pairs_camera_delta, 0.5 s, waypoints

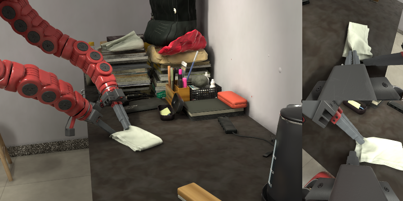R -135 108 1283, 55 51 65, 69 17 -71, 0. L -83 89 1298, 43 81 -40, -68 0 -73, 3. Camera 474, -5 -96 -28

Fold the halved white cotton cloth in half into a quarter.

R: position x=-1 y=+3 z=+0 rotation rx=+0.0 ry=-0.1 rz=+0.3 | L: position x=+0 y=+0 z=+0 rotation rx=+0.0 ry=-0.3 rz=+0.1 grip=-3
